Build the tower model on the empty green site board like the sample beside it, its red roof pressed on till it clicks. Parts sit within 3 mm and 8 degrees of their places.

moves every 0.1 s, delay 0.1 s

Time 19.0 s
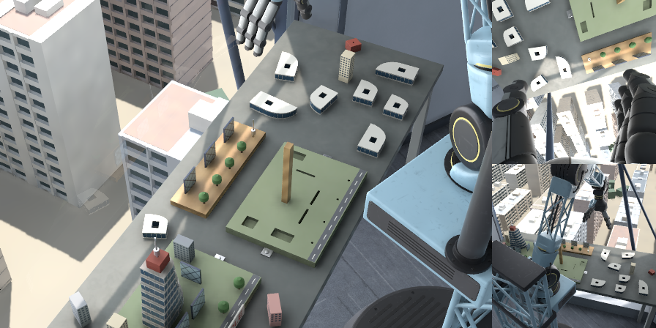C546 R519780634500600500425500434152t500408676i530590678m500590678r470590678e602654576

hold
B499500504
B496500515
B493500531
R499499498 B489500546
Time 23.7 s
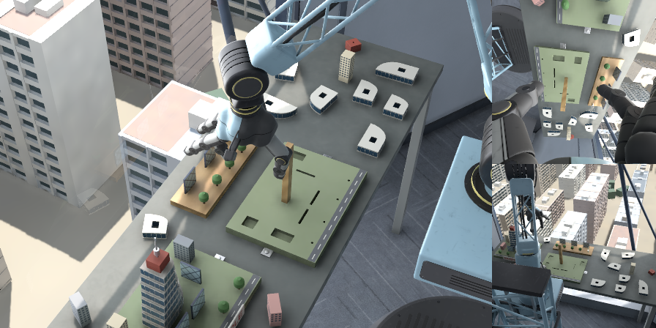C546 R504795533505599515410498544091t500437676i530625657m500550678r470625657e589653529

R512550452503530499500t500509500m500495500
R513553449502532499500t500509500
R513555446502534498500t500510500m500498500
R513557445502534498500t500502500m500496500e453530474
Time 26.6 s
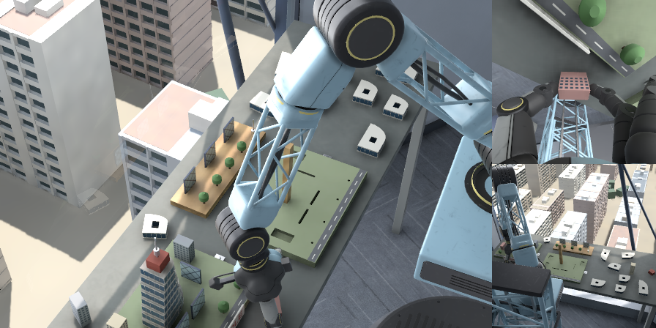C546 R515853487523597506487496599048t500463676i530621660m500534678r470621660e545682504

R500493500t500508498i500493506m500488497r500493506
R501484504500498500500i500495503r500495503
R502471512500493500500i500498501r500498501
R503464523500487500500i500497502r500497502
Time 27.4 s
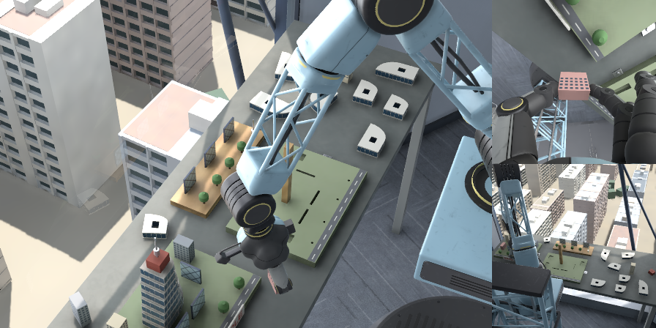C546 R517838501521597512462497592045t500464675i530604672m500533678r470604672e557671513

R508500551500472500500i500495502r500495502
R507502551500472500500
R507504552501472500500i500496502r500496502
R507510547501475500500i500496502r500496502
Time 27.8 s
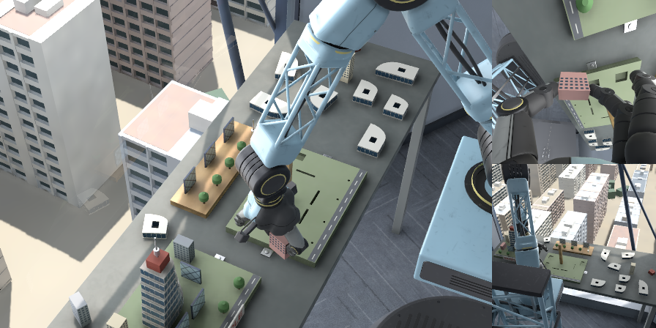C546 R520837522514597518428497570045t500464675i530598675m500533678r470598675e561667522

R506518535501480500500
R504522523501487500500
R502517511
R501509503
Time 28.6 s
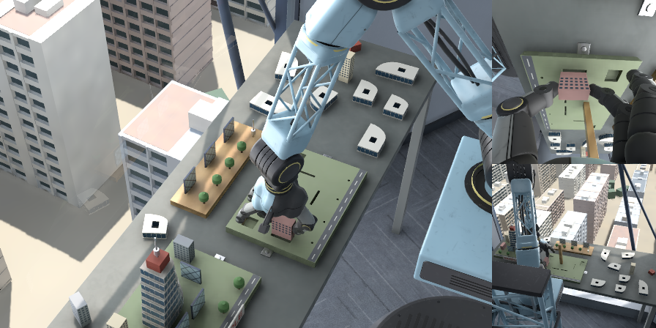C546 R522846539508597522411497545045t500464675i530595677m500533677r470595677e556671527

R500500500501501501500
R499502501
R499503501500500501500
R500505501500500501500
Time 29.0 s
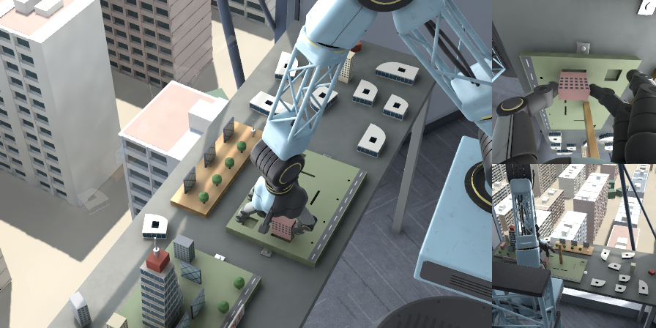C546 R522846539507597523411496546045t500464675i530595677m500533677r470595677e556671525

R501506501
R501506499
R500505500
hold
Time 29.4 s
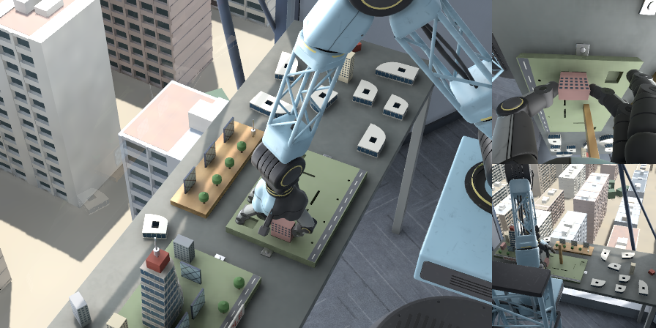C546 R522849539507597523411495545045t500464675i530595677m500533678r470595677e554672524

hold
R500500500
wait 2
R500501500
R500503500t500506499m500491498
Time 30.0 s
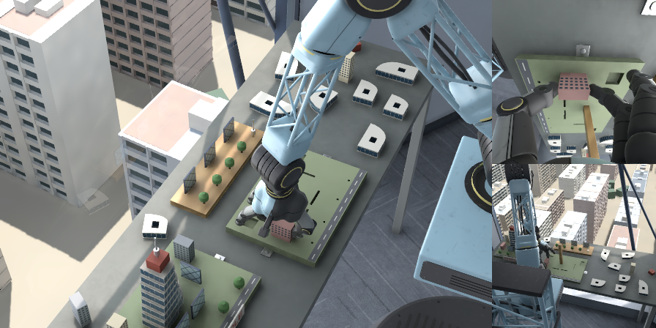C546 R522850539507597523411495546045t500464675i530595677m500533677r470595677e553673524

R500505500t500502500m500497500
R500504500t500499500m500501500
R500502500
Rt500499500m500501500
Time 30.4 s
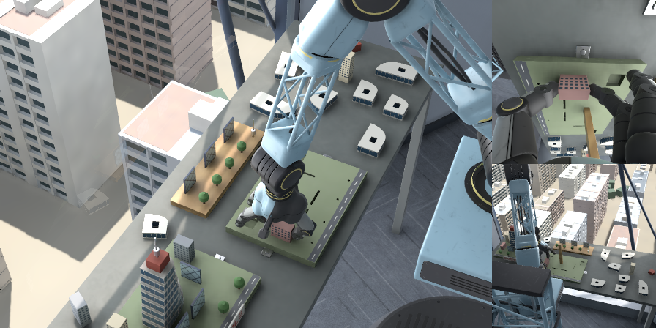C546 R521851539507597523411495546047t500463676i530595677m500534678r470595677e552674523

Rt500499500
Rt500497500m500503500
Rt500493500i500510495m500506500r500510495
Rt500494500i500517491r500517491
Rt500497500i500519489r500519489
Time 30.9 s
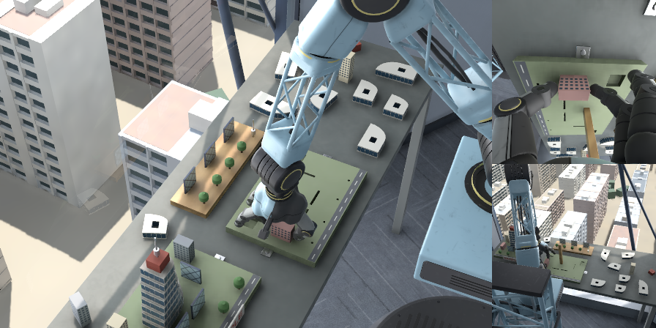C546 R521851539506597523411495546056t500459676i530600674m500538678r470600674e552674523

Ri500516489m500502500r500516489
R500495500i500512491r500512491
R500488501i500510492r500510492
R500472502500501500500e525482515
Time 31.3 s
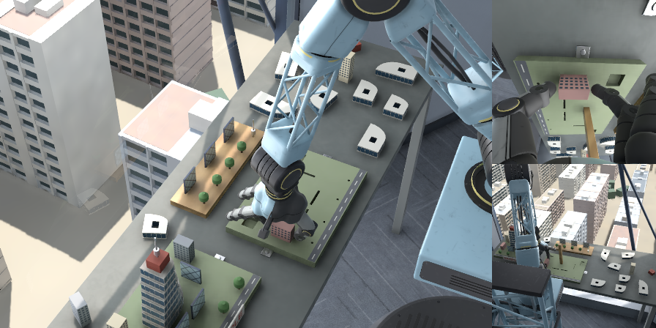C546 R521850539506597523411495545060t500457675i530620661m500541678r470620661e552674523

R500458506499504500500i500503497r500503497e538474518
R499448519498511501500e547470520
R498445533498519502500t500498500m500502500
R497443547497527503500t500495500i500504496m500505500r500504496
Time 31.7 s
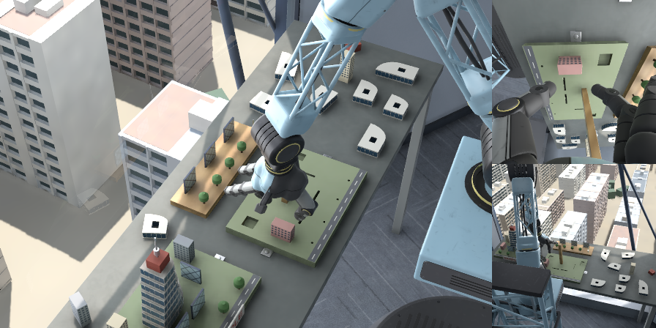C546 R521833544507597521416494554060t500457675i530622660m500541678r470622660e566664529

R497443555497532503500
R498443559497534504500
R497445559498534504500
R497450559499534504500
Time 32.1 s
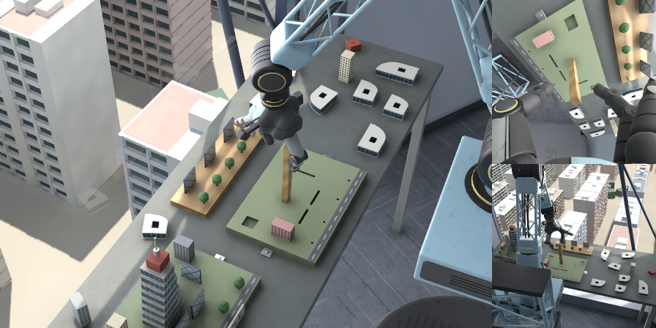C546 R520807568509599512453494588069t500453675i530622660m500545678r470622660e589654537

R497460559500535504500
R497477558500535504500
R498494558501534504500
R498514559502534504500
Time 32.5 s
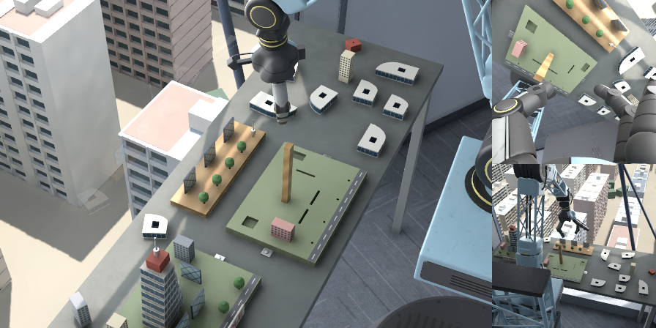C546 R519796589509599507494493600069t500453675i530622659m500545678r470622659e592653541

R497530558502533505500
R498545558503533505500
R498553557504531504500
R498558557503523503500e461535541
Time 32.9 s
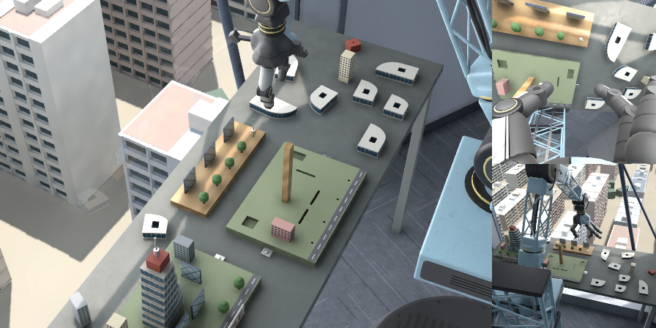C546 R518812615506600506545492589069t500453675i530622659m500545678r470622659e577664555

R498558557503514502500e465539546
R499558558502507501500
R498558556
R497556554
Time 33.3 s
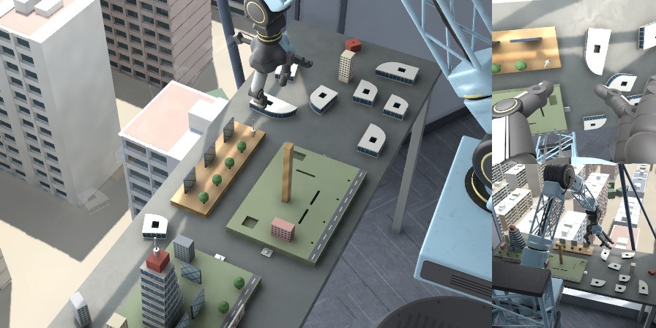C546 R517832636506600507557491582069t500453675i530622659m500545678r470622659e566676570

R498551549
R498536535
R499521520
R499508508
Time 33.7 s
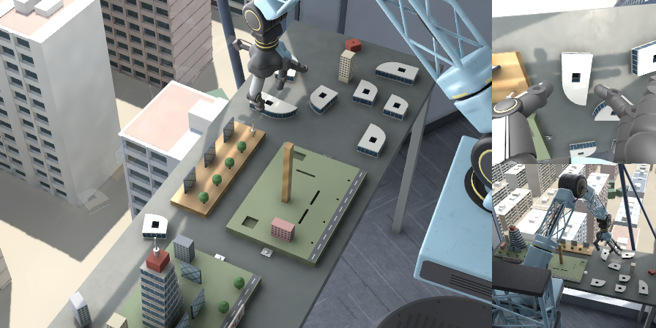C546 R516850653506600506557491582069t500453675i530622659m500545678r470622659e559694586

R500503502
hold
hold
hold
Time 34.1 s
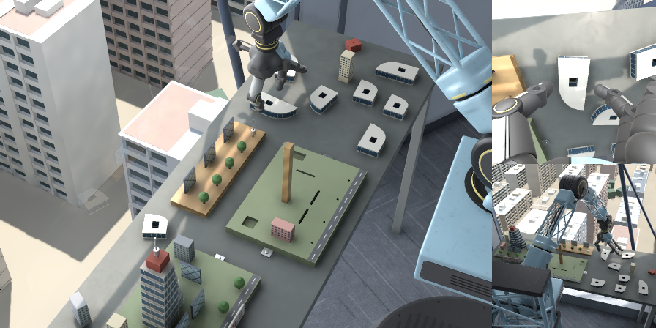C546 R516851654505600507557491582069t500453675i530622659m500545678r470622659e558696588

hold
R499500501
R497501501
R498505501
R499510500
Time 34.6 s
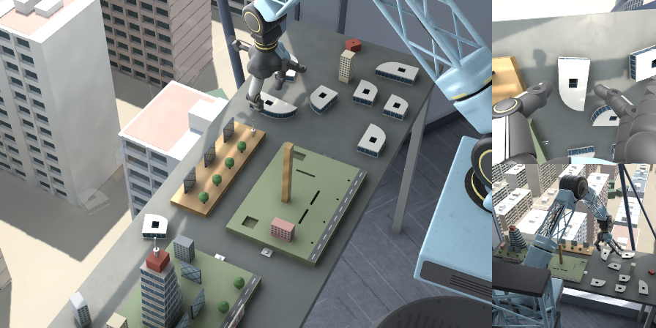C546 R515851654505600508557491582069t500453675i530622659m500545678r470622659e558696588

R500515500
R500517500t500502500i500503497m500498500r500503497
R500513500t500505500m500495500
R500507500501500501500t500509500m500492500
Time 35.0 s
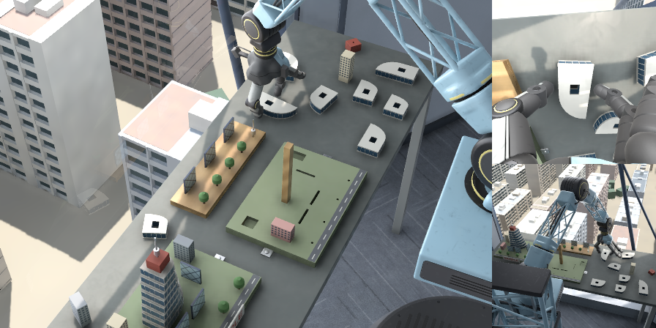C546 R515857654505600507557491582068t500453675i530622660m500545678r470622660e556699590

Rt500511500m500490500r500503497
R501502500t500501500m500499500
Rt500503500i500502498m500495499r500502498
Rt500505499i500498501m500491498r500499501
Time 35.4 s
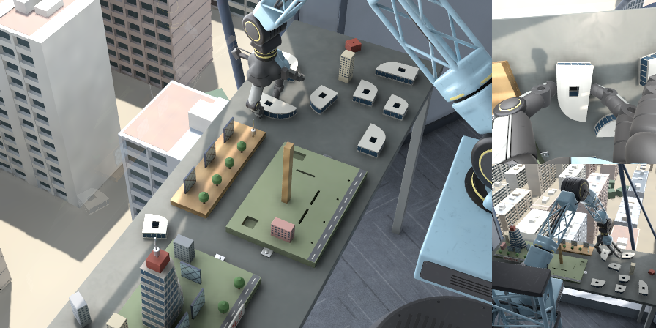C546 R515858654504600508557491582055t500459676i530621660m500538678r470621661e556700590

Rt500508499i500494505m500488498r500495504
R501497500i500493505r500493506
R501490500t500509499i500495504m500490498r500492506
R500475499500499499500i500496503r500493505
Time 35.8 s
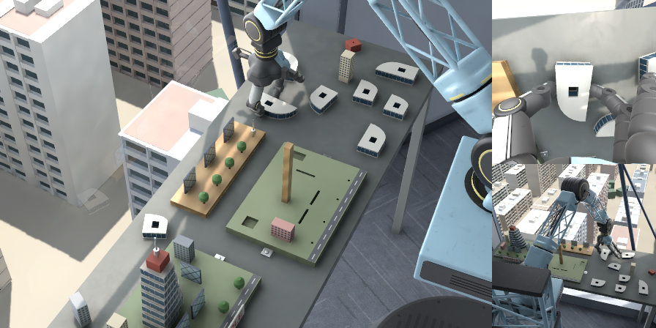C546 R515857655504600508557491582051t500460676i530610669m500535677r470613667e556699590

R500459495500497500500i500499501m500489498e515474487
R501449485500492500500i500499500r500499501e522463480
R504445473500485500500e525456472
R504445459500478499500i500499501e523454460
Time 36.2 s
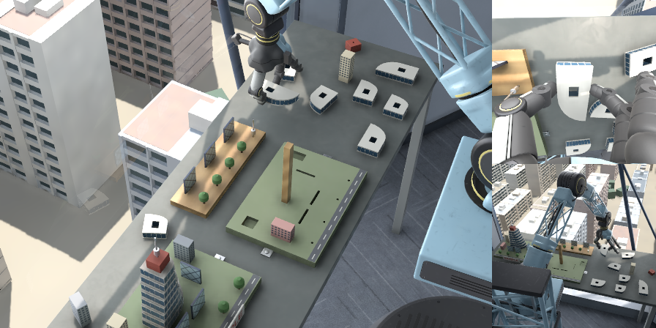C546 R516841651504600509550491586051t500461676i530608670m500535678r470607671e561690585

R505446451500473499500i500495503e528453457
R505447447499471499500
R506447447499471500500i500498501
R506449446499471500500i500498501
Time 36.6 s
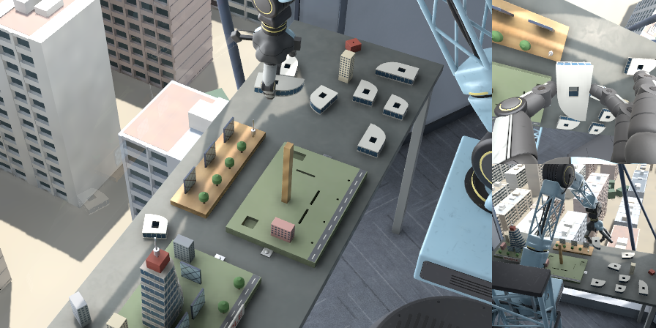C546 R518819631500599510515490598051t500461676i530603673m500536678r470608670e573671569

R506451445499470499500
R506463445499469499500
R506477445499469499500i500497501
R506491444499469499500
